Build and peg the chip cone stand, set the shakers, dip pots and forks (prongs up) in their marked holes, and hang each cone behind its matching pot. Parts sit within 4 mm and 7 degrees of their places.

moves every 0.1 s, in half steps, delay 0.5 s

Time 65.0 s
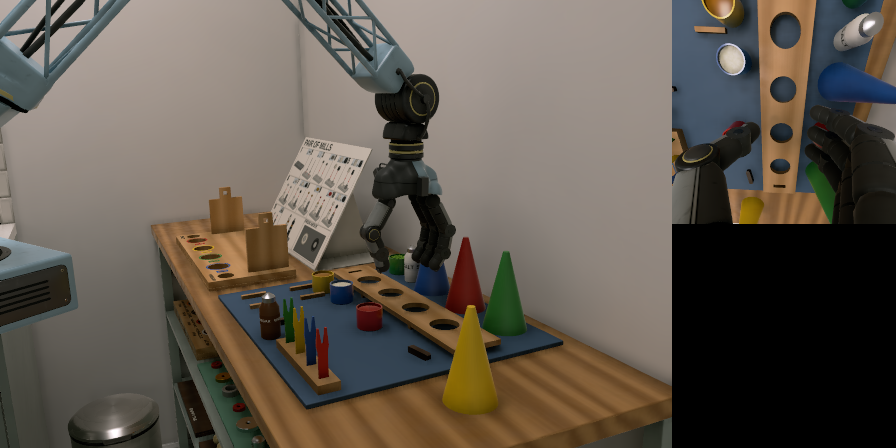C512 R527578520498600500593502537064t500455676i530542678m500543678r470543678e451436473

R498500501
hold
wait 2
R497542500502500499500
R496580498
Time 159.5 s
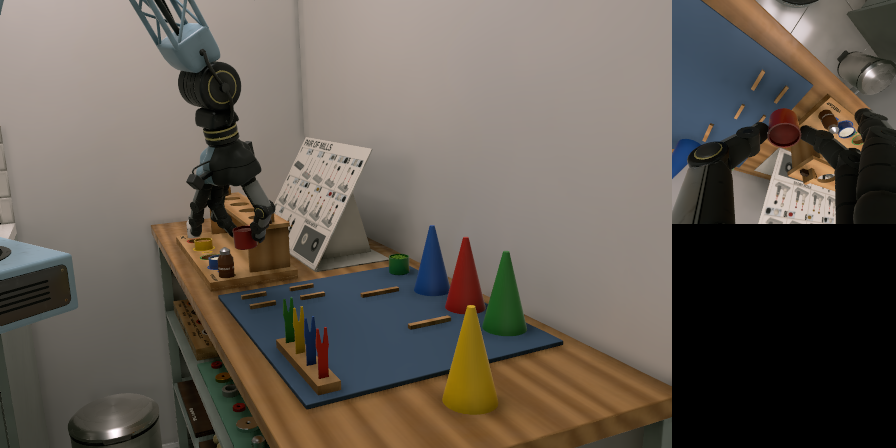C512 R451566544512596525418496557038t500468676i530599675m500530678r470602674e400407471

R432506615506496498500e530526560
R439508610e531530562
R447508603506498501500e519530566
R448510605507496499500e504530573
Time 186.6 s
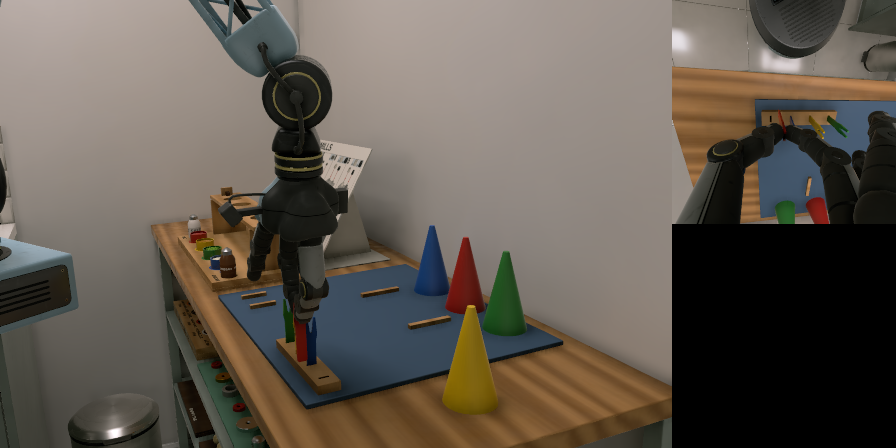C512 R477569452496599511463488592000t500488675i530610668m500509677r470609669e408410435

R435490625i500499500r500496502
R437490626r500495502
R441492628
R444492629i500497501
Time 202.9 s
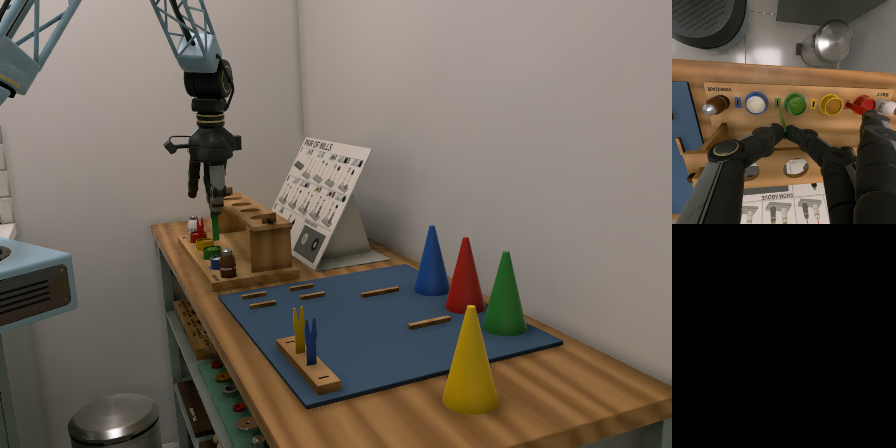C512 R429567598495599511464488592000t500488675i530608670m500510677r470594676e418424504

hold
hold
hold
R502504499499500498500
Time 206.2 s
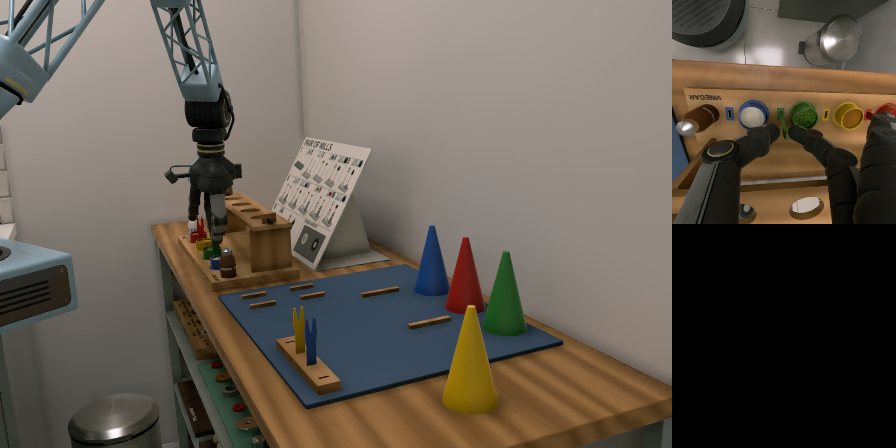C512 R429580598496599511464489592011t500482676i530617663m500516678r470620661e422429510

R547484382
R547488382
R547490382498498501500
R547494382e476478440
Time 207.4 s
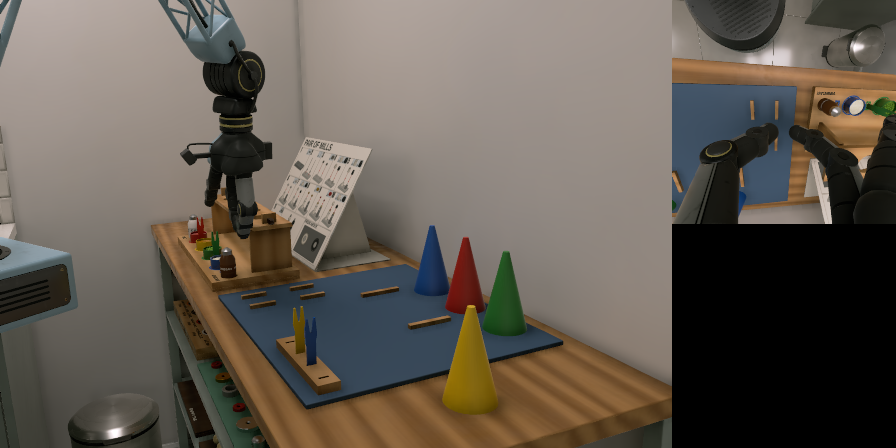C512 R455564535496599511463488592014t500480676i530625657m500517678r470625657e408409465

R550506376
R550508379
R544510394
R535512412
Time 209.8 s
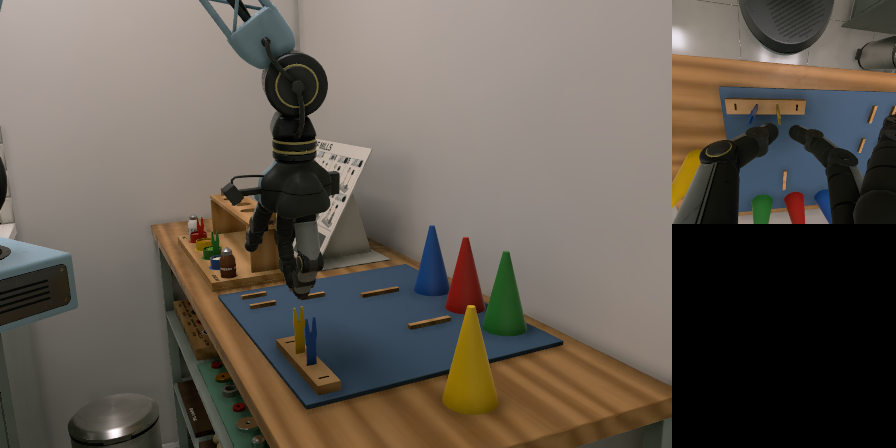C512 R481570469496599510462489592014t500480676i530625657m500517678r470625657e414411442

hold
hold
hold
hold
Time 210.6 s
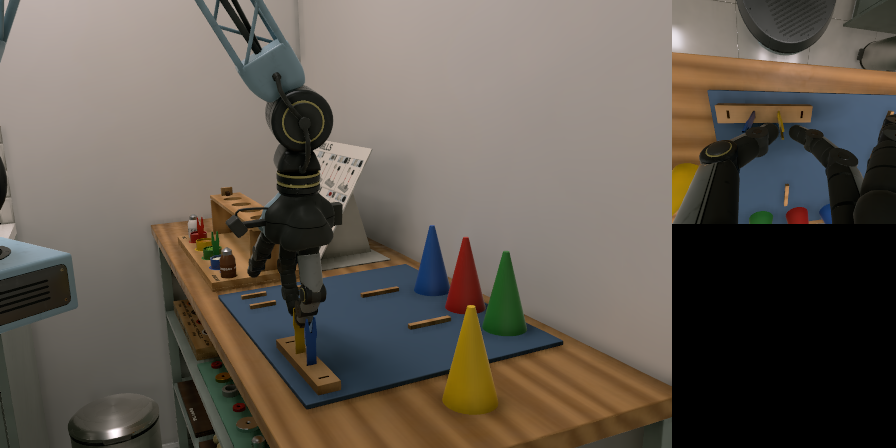C512 R481580469495599511462488592014t500480676i530625657m500517678r470625657e423416439

Rt500505500m500495500
Rt500505500m500495500
Rm500495500
R500486500t500501500m500498499
R500462500t500503499i500499501m500493497r500498502
R492438516t500507497i500495504m500488494r500493506
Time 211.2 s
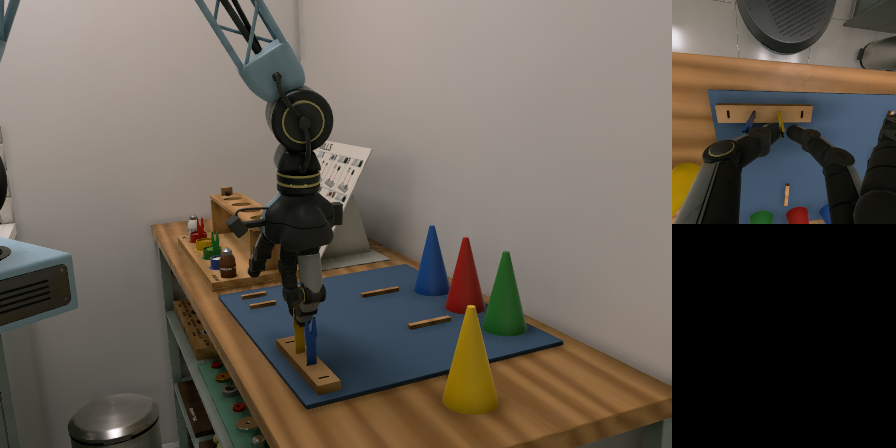C512 R481580469495599511462488592005t500484676i530625657m500512678r470625657e422416439

R480424546t500509496i500491507m500485493
R468426579i500492506r500492506
R459440603t500510496i500492506r500492506
R455456614i500492506m500486494r500492506
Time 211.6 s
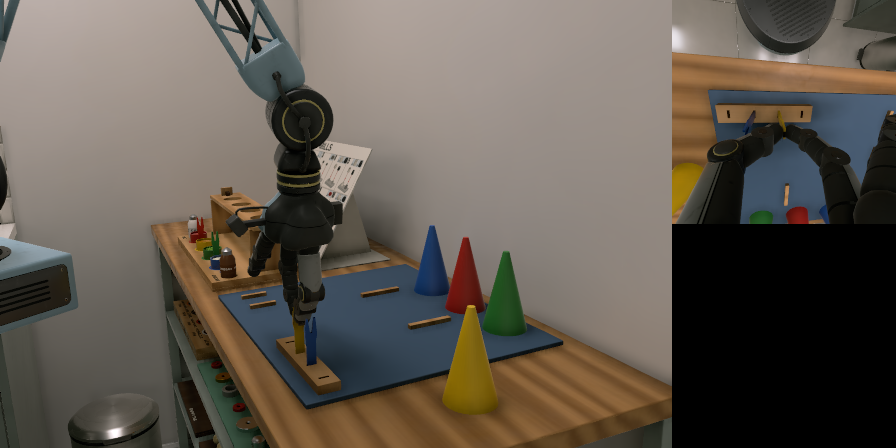C512 R481578469495599511462488592000t500487676i530625657m500510679r470625657e419414440

R455468620t500509496i500492505r500492505
R453474621i500492505r500492505
R453478624501502502500i500492505r500492505
R453484624i500492505r500492505
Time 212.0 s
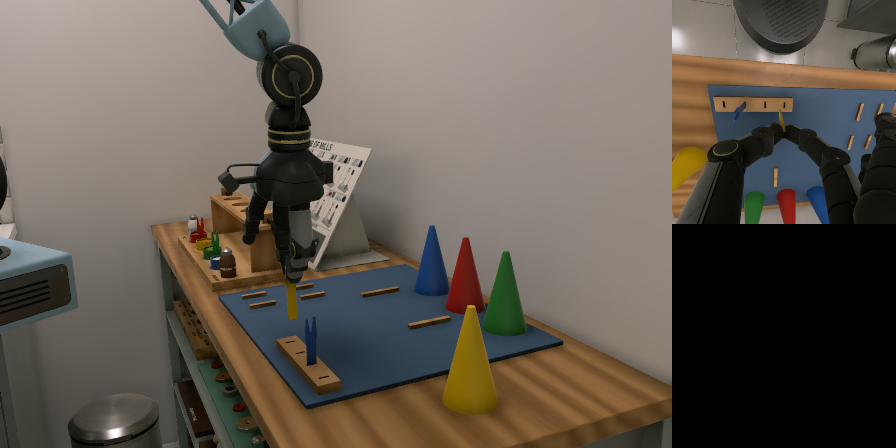C512 R477562481496599511462488592000t500487676i530616664m500509678r470617663e405408448

R453486624i500492505r500492505
R453488624
R453492624
R453494624
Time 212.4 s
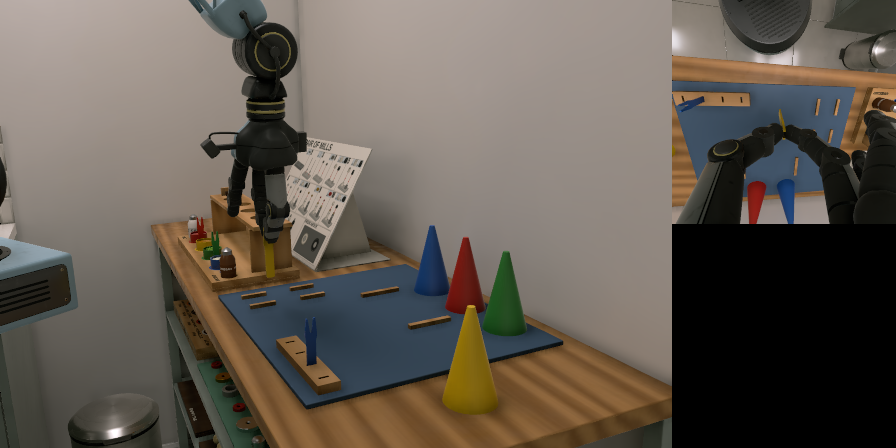C512 R467555507496599510463489592000t500488676i530607670m500509678r470607670e399406457

R453496624i500500499
R453498624
R454500626e537522553
R454500626i500497501r500501499e536526558
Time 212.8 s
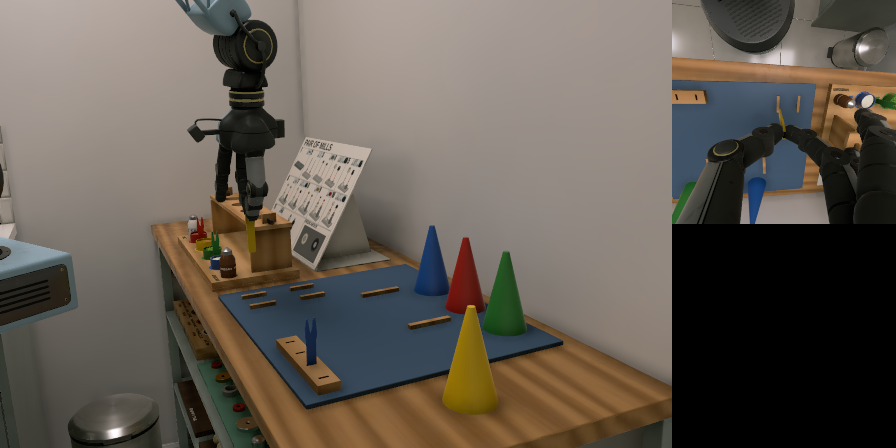C512 R456552534495599510463489592000t500488675i530598675m500509678r470599675e401407464

R453502624502502499500e529528566
R453506624e525530574
R453508624r500498501
R453512621503500500500
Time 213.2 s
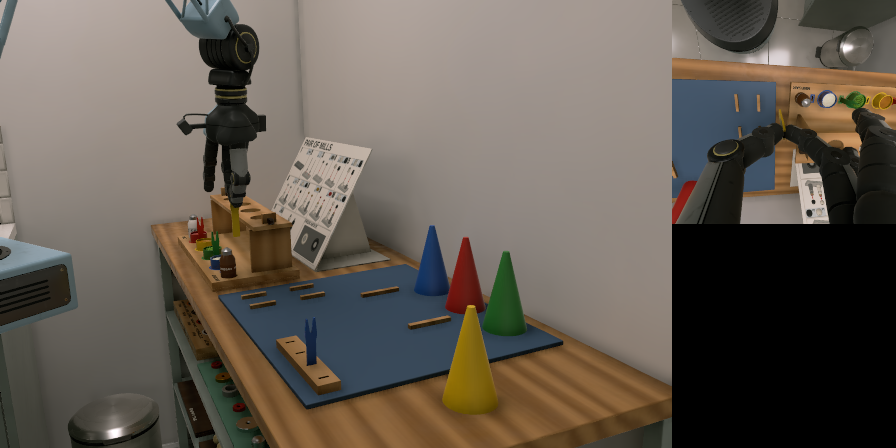C512 R446552561495599510463489592000t500488675i530597675m500509678r470598676e408411476

R455516620
R459522609
R467524590
R477526564
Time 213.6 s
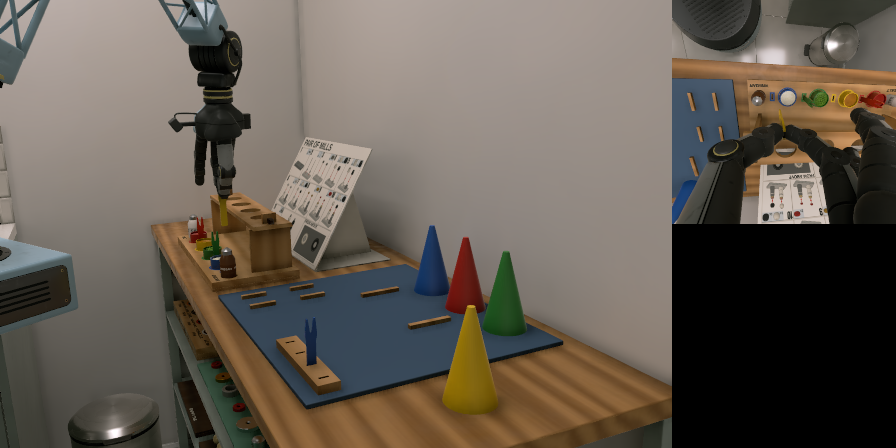C512 R435553588496599510464489593000t500488675i530595676m500509678r470599675e414418492

R487526538
R495522519
R498510507
hold
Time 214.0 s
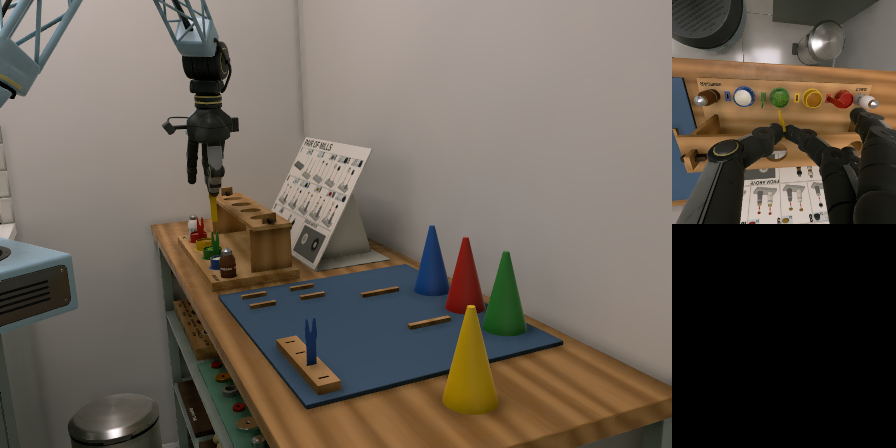C512 R426557613495599510464489593000t500488675i530595676m500509678r470596676e417427510

hold
hold
hold
hold
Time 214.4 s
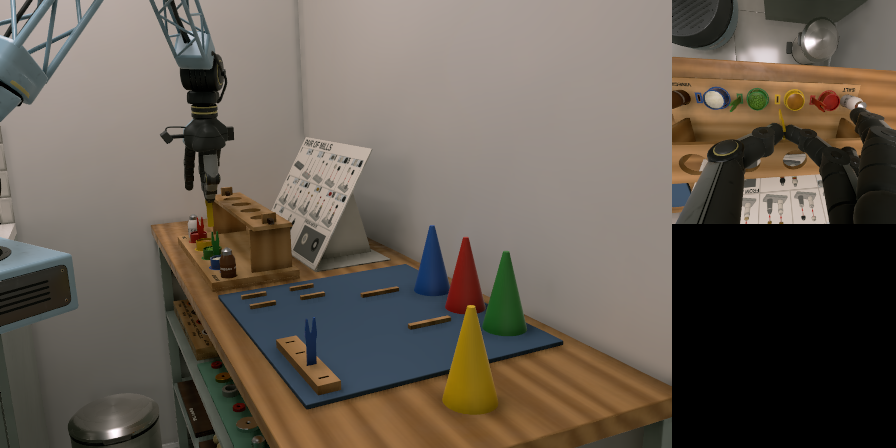C512 R423562621495599511464488593000t500488675i530595676m500509678r470596676e418431516

R502500499
hold
hold
hold
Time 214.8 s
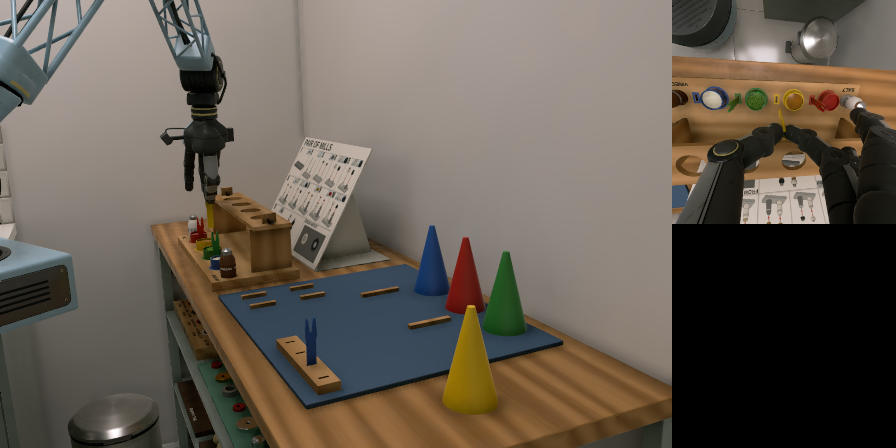C512 R423562621496599511464488592000t500488675i530595676m500509678r470596676e418430516

R493518495
R484536490497500500500
R480544490
R481542492499500498500
R492536496499500498500
R504530502
R507522502
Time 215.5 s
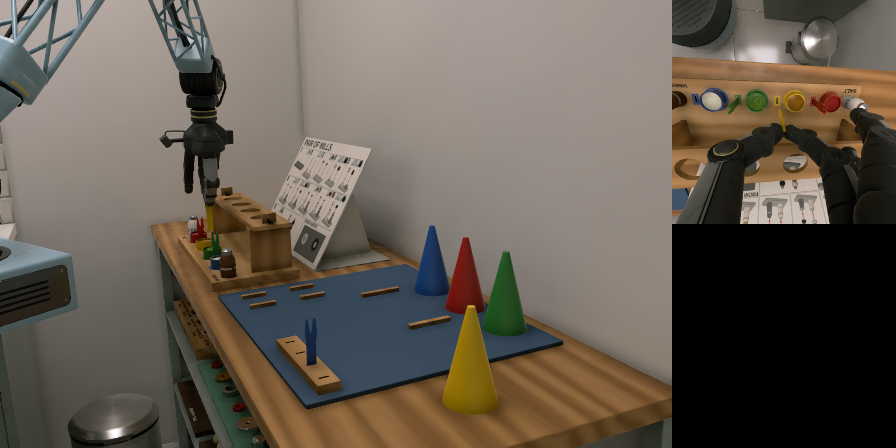C512 R422566620496599511464489593000t500488675i530595676m500509678r470596676e418431517

R504512502
hold
hold
R500500500
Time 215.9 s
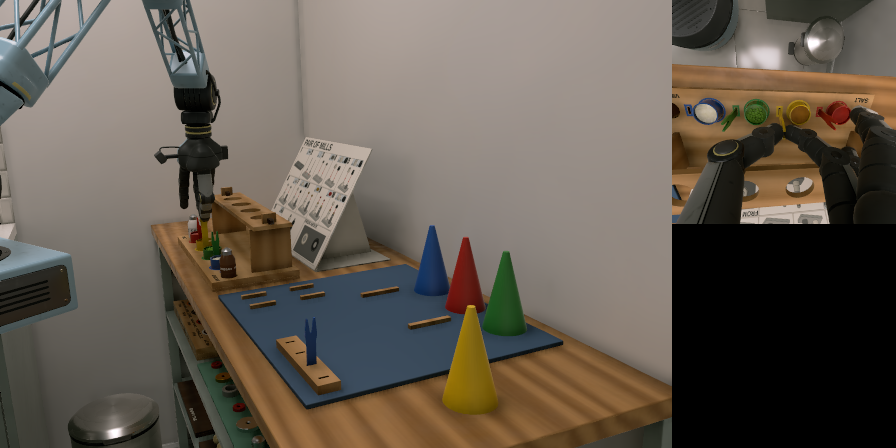C512 R420574619496599510464490593000t500488675i530595676m500509678r470596676e418434521

hold
hold
R500504500
R500506500
R501508502
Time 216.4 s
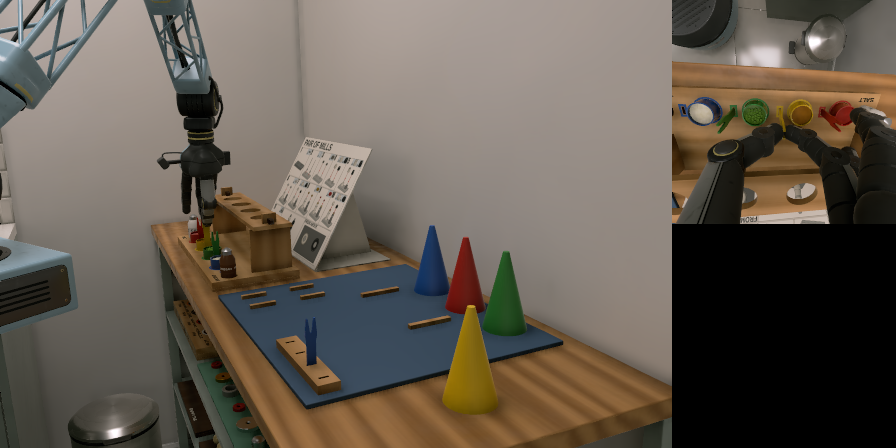C512 R420575619496599510464490593000t500488675i530595676m500509678r470596676e418435521

R503508500
R503508500
R500508500
hold
hold
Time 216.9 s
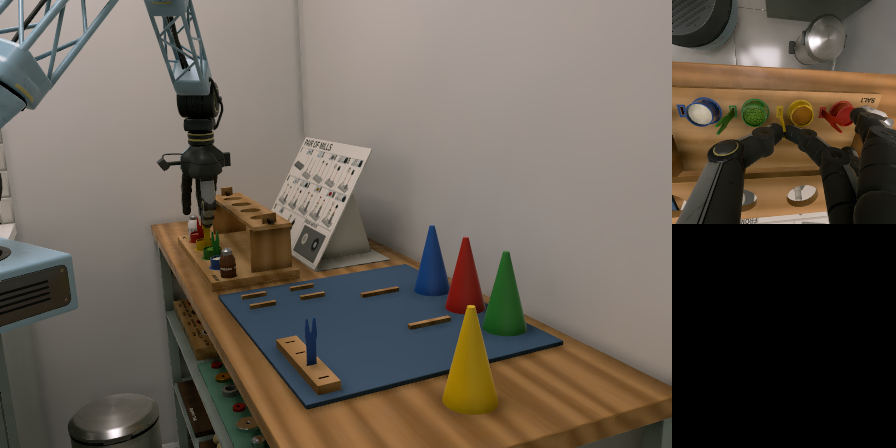C512 R420576619496599510464490593000t500488675i530595676m500509678r470596676e418435522

hold
R500508500t500507497m500490496
R500514500t500502499m500496499
Rt500499500m500501500
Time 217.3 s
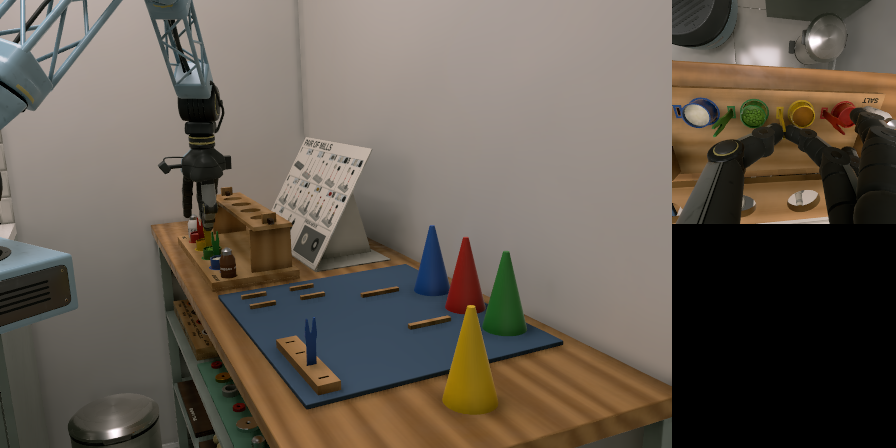C512 R420578619496599510464490593000t500488675i530595676m500509678r470596676e419436523

R502502499
Rt500499500
Rt500499500m500501500
Rt500497500m500503500
Rt500494500i500510495m500506500r500509495
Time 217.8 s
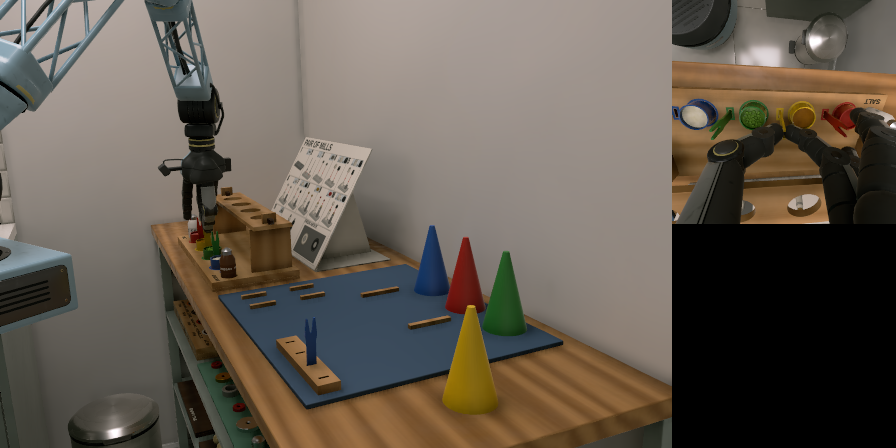C512 R420580620496599510464490593000t500487676i530595676m500509678r470596676e419437524

Rt500495500i500519489r500517490
Rt500498500i500520488r500517490
Ri500519487r500516489
R500496500t500499500i500513491m500501500r500513490
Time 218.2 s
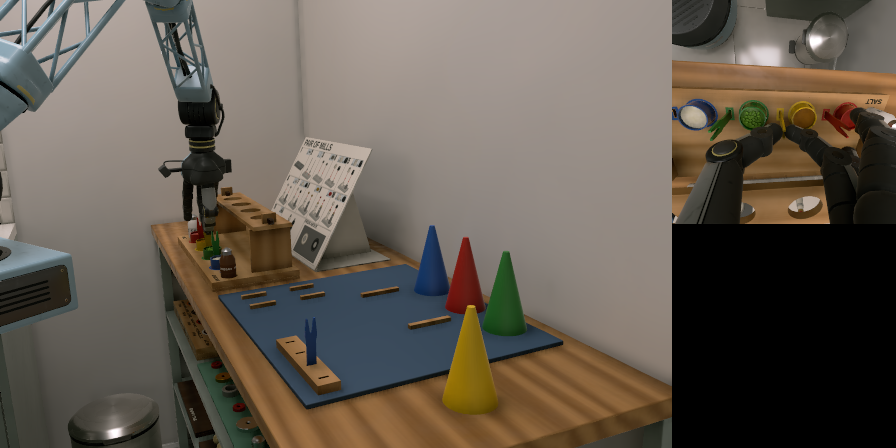C512 R421580619496599510464490593002t500486676i530595676m500511678r470596676e419437524

R499474498i500508494r500510492
R501448492i500504497
R515432458
R532436421i500501499r500501499
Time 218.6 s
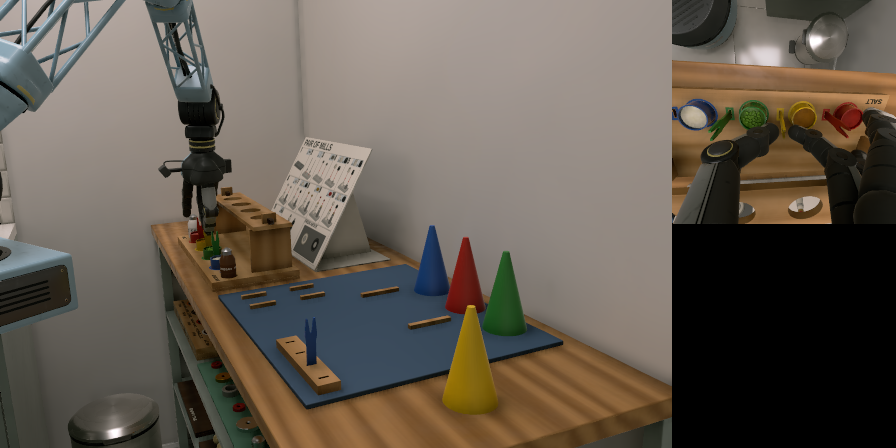C512 R421580619496599510464490593012t500481676i530613666m500516678r470612667e419437524

R547448392
R549464378e502450399
R549476372e500454400
R552480369r500502498e490458406
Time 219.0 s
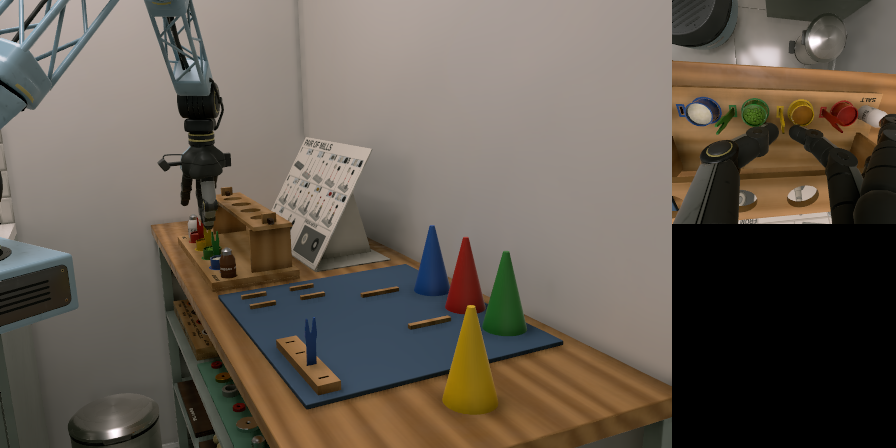C512 R421573618496599510464490593013t500480676i530624658m500517678r470624658e417431517

R552484372498498501500
R550490376e473468424
R550492376e463470437
R549492375498500501500e464474439
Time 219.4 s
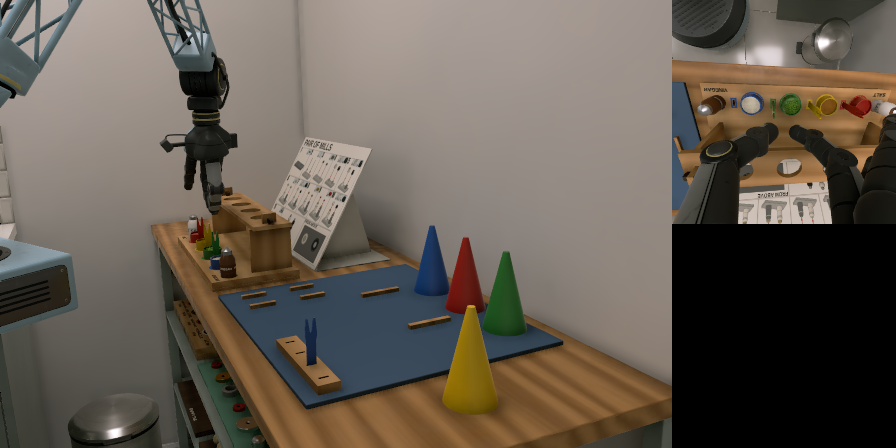C512 R430563595497599511464489593014t500480676i530624657m500517678r470623658e416420496

R550494374
R554496371498500501500
R554498371
R551500371498500501500
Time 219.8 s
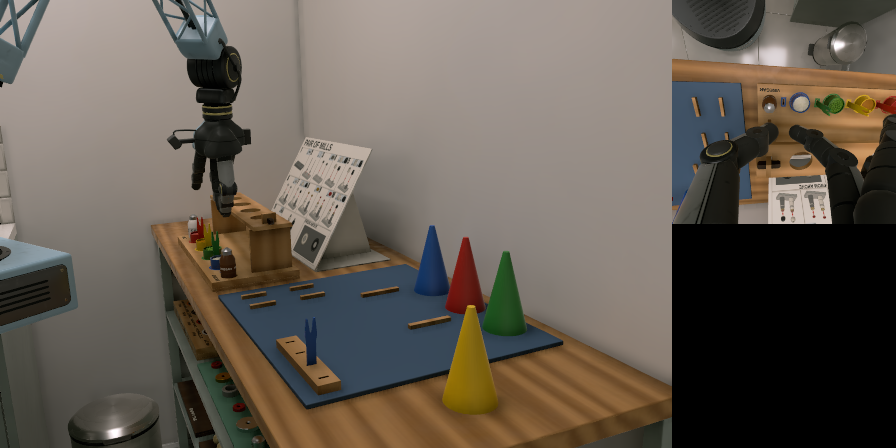C512 R441559567496599511463489592014t500480676i530624657m500517678r470623659e410412479

R551502371
R554502371
R554504371
R554504371
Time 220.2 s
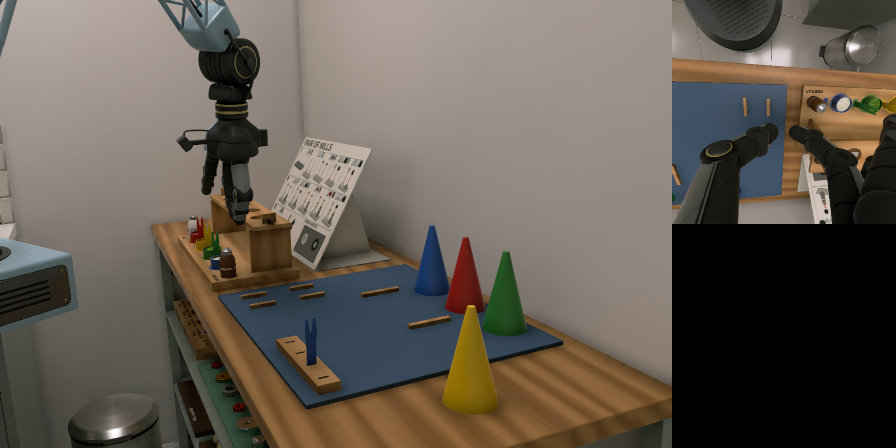C512 R453558540496599511463488592014t500480676i530624657m500517678r470623659e404408465

R552508372500500500500
R552512372
R554516371
R553518374
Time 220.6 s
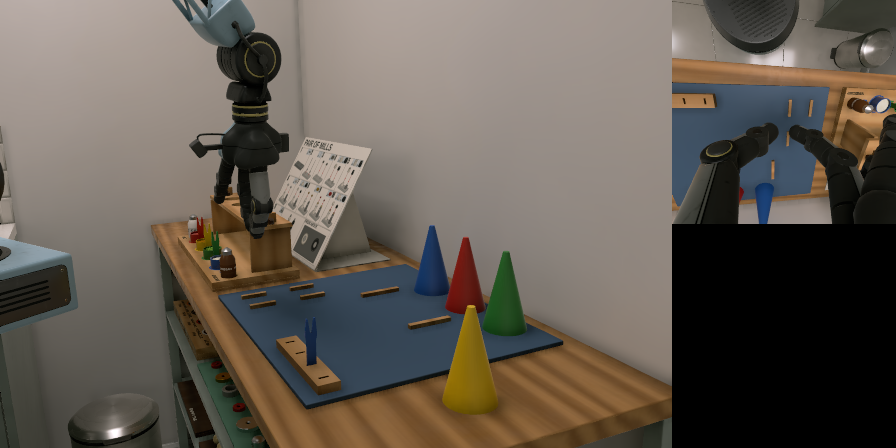C512 R464558512495599511463488592014t500480676i530624657m500517678r470623659e401406457

R544522388497500500500
R536524410
R526528439e532516467
R516528462
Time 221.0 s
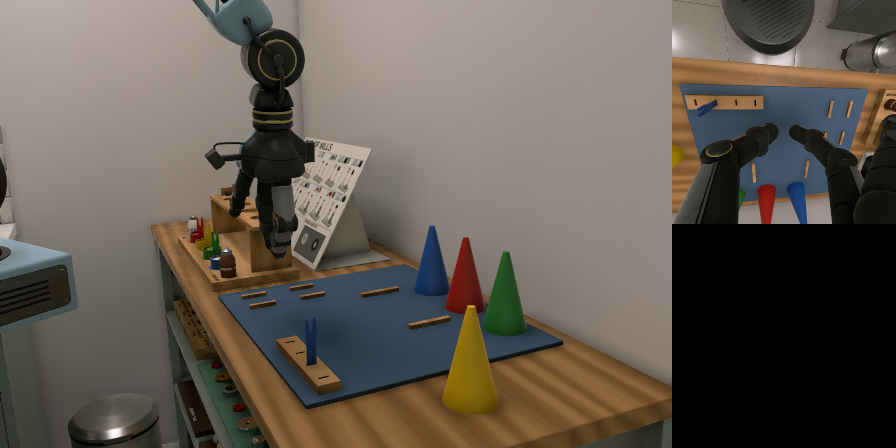C512 R475560484495599512463487592014t500480676i530624657m500517678r470623659e404408448

R510520480
hold
hold
hold
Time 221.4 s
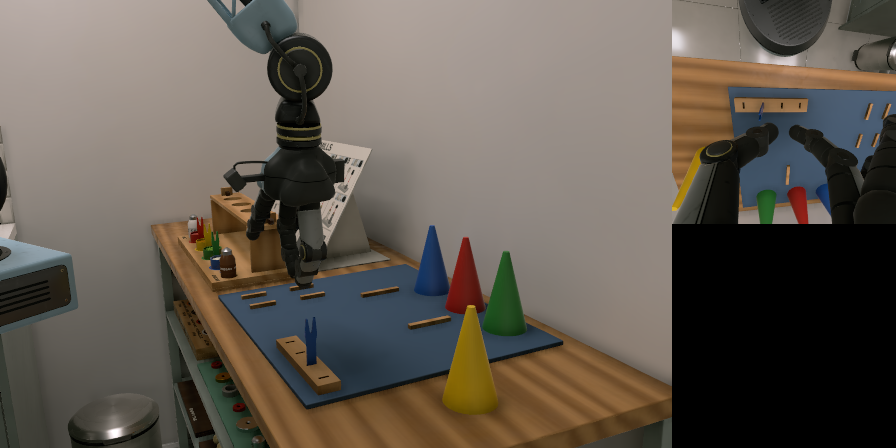C512 R484565462495599512463487592014t500480676i530624657m500517678r470623659e412411440

R500522503
R501542504499500498500
R502544503
R501532502
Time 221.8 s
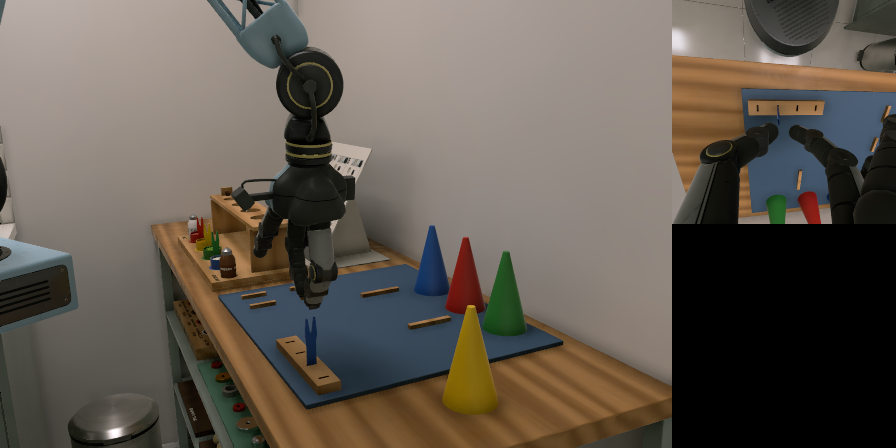C512 R485569458495599511463488592014t500480676i530624657m500517678r470623659e414412438

R497526500
R497522500
R500512500
hold
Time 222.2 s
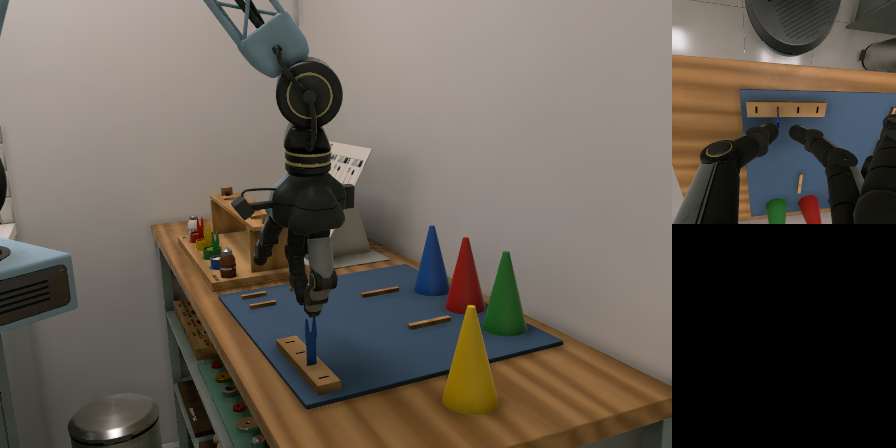C512 R486574459495599510463489592014t500480676i530624657m500517678r470623659e419415437

hold
hold
hold
hold
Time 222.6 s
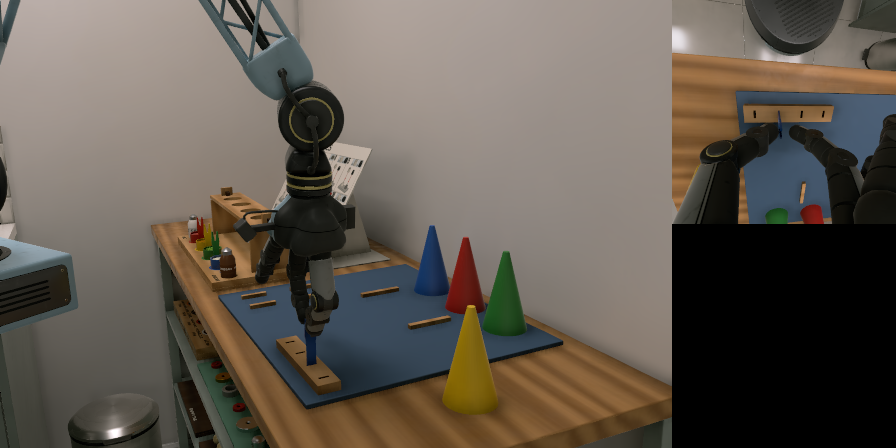C512 R485580459496599510463489592014t500480676i530624657m500517678r470623659e423417437

Rt500501500m500498500r500502498
Rt500505500m500495500
Rm500494500
Rt500505500m500494500
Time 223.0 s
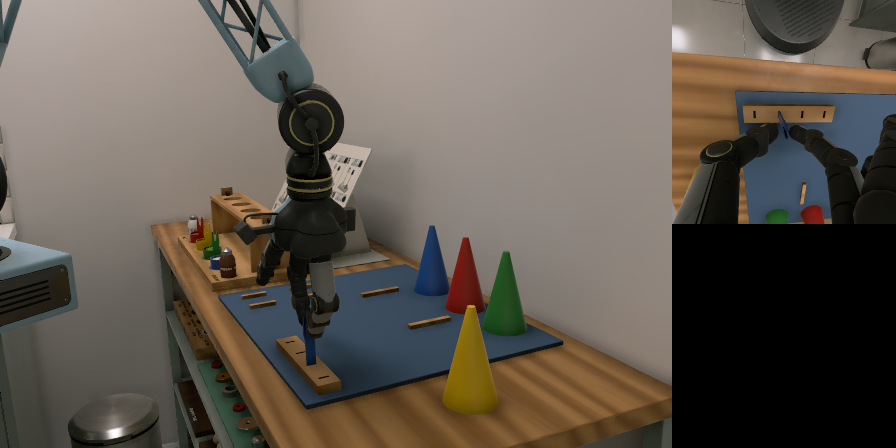C512 R485580459496599510463489592014t500480676i530624657m500517678r470623659e423416437

Rt500505500m500494500
Rt500505500m500495500
Rt500501500m500498499
Rt500503498i500499501m500493496r500502498
Rt500506497i500494505m500488494r500498501
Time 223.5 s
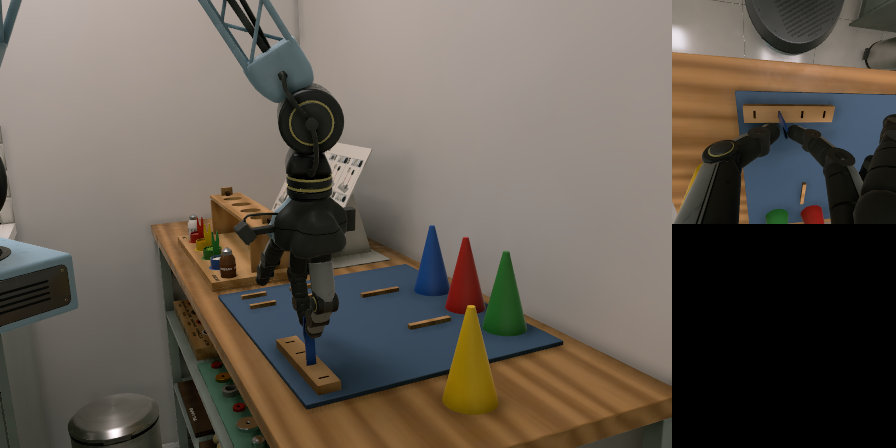C512 R485580459496599510463489592005t500484676i530624657m500513678r470622659e423416437

Rt500509496i500493506m500485493r500494505
Rt500509496i500492506r500492506
R500478500i500492506r500494505
R498450501i500492506r500496503
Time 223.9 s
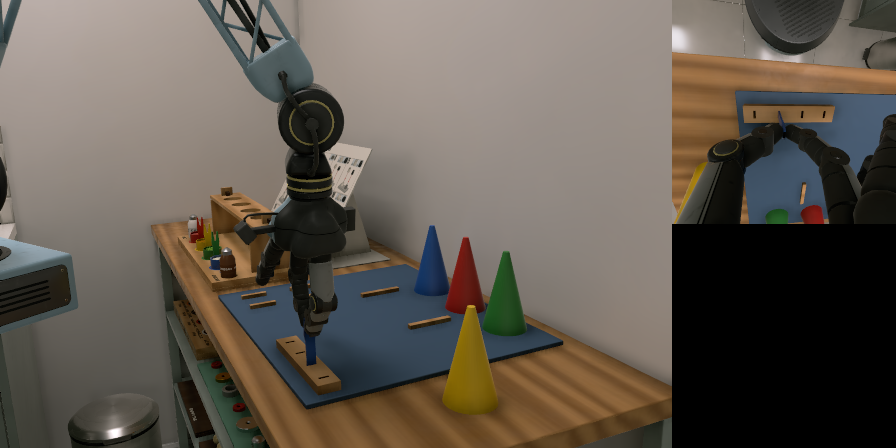C512 R485580459496599510463489592000t500487676i530624657m500510679r470622659e423416437

R496416508i500492505r500498501
R491392520i500492505r500498501
R479398555i500492505
R463420593i500492505r500496502
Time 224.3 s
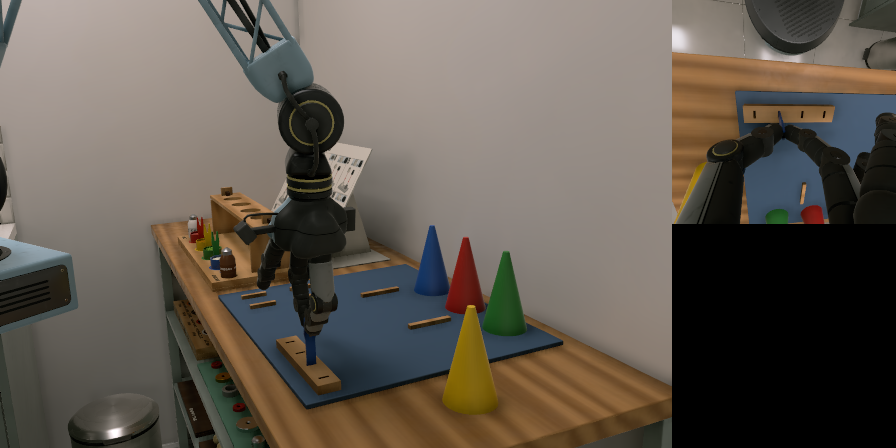C512 R485579459496599510463489592000t500487675i530616664m500508678r470612668e422416437

R456448619i500492504r500495503
R452466627
R449480629i500496502r500495503
R448486631i500496502
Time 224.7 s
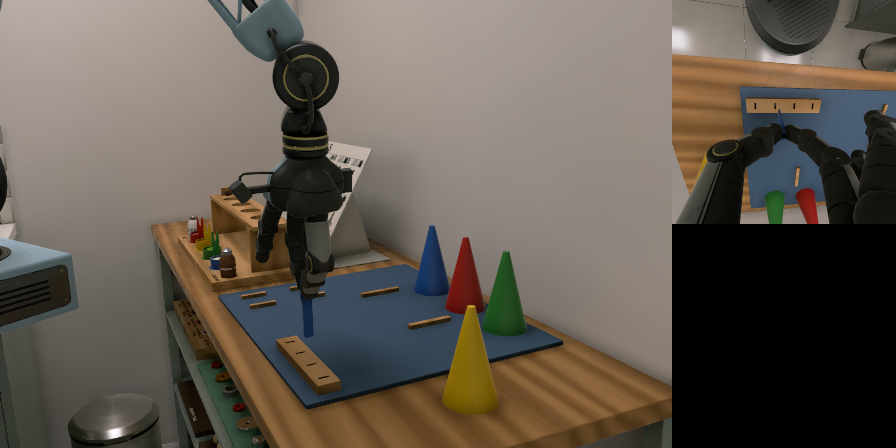C512 R484560462496599510463489592000t500487675i530607670m500508678r470608670e405408443

R449490632
R449494632
R450498631
R450500631504502502500
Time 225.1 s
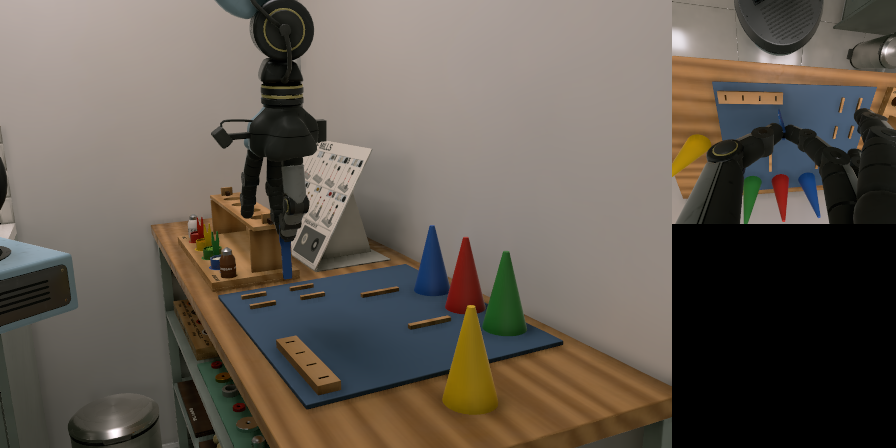C512 R475550487496599510463490592000t500487675i530598675m500508678r470604673e394405453

R449500632
R452502632e539512530
R450506634e547516537
R450508631e547520547
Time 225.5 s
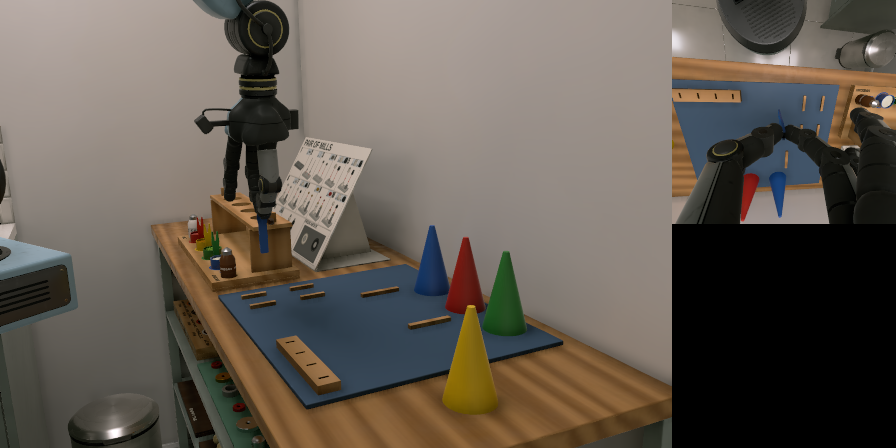C512 R463548515496599510463490592000t500487675i530595676m500508678r470601674e394404459

R449514629
R451520625
R462532604
R473544575
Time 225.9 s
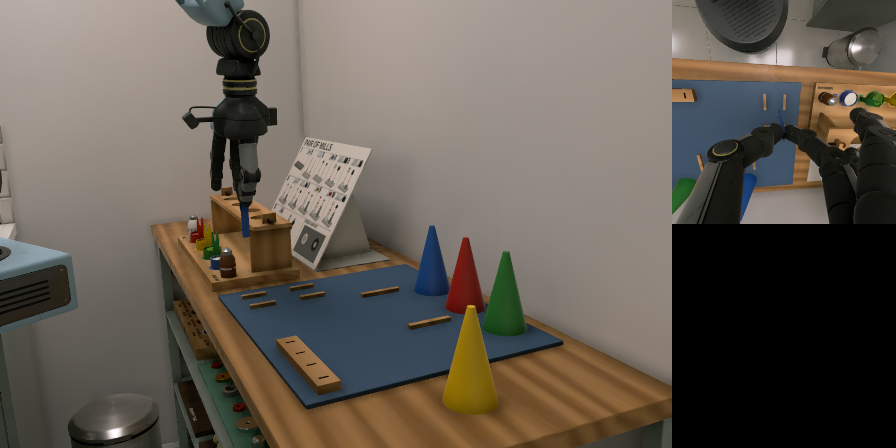C512 R453548543496599511464489593000t500487675i530595677m500508678r470601674e401407467

R485548542
R495544517
R500528503
hold
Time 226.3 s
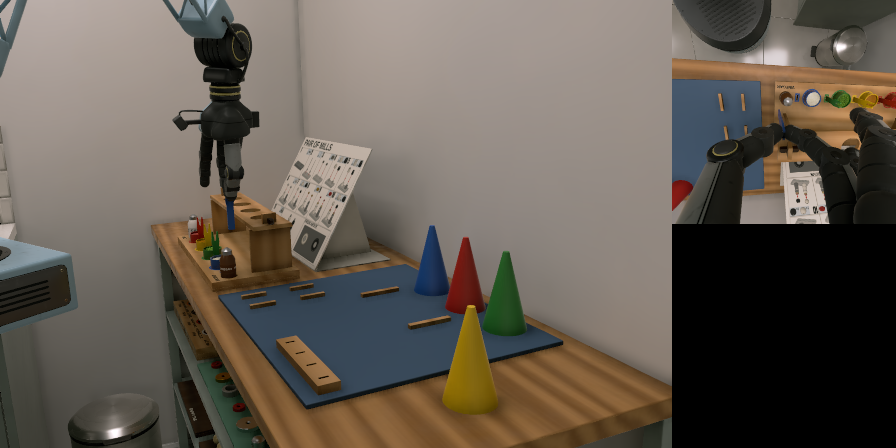C512 R442552570495599511464488592000t500487675i530595677m500508678r470601674e411413480

hold
hold
R493518498
R485536494499502498500
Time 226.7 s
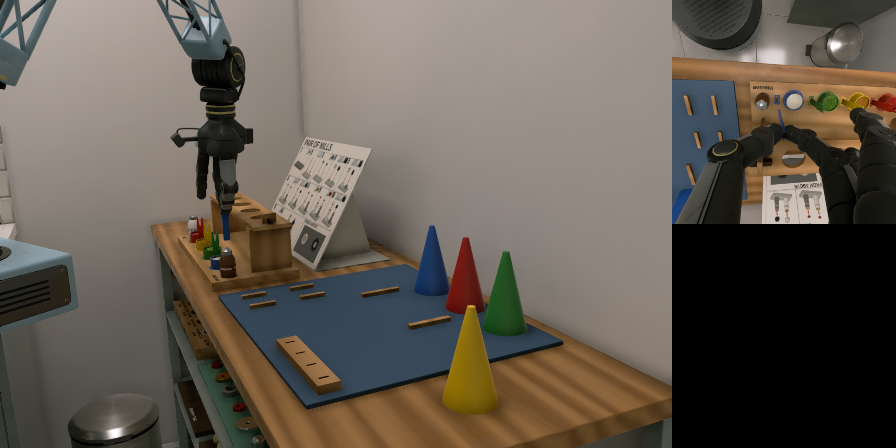C512 R439561578495599511464488592000t500487675i530595677m500508678r470601674e416417487

R483544491
R484540492499500498500
R493536495
R502530503
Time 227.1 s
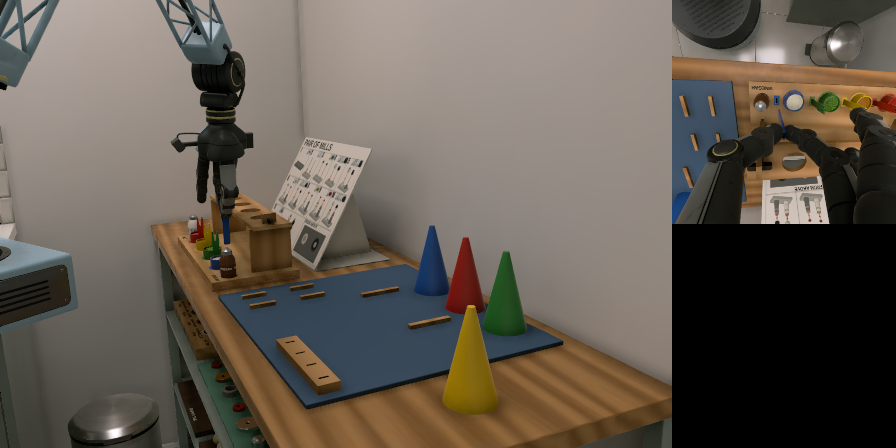C512 R439562578495599512464487592000t500487675i530595677m500508678r470601674e416417487

R507520505
R505512503
hold
R500502500
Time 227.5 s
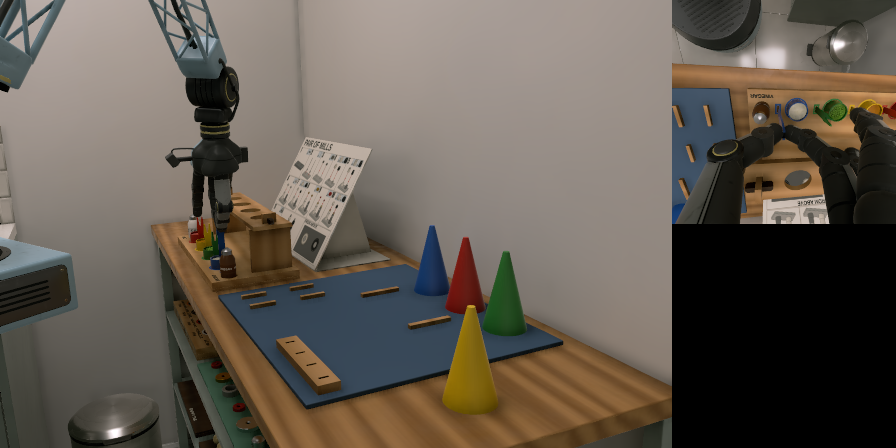C512 R435571577496599510464489593000t500487675i530595677m500508678r470601674e418419492

hold
hold
R500502500
R502506499
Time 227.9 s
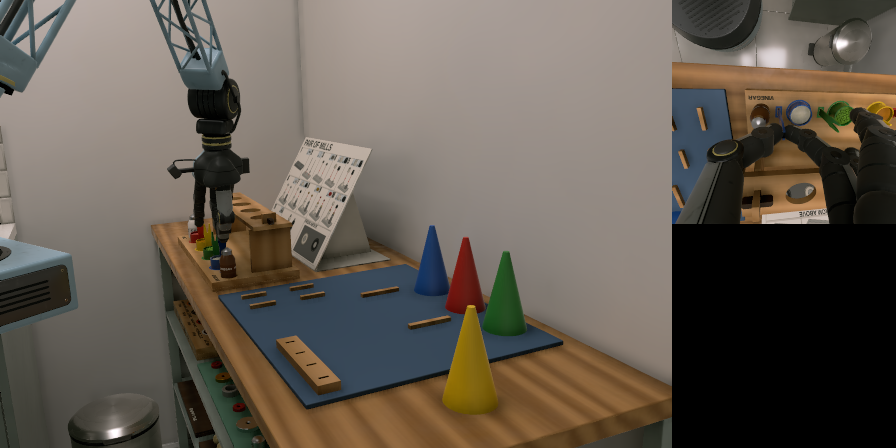C512 R436575577496599510464489593000t500487675i530595677m500508678r470601674e420421494

R503508500
R501508502
R501508502
R500508500
hold
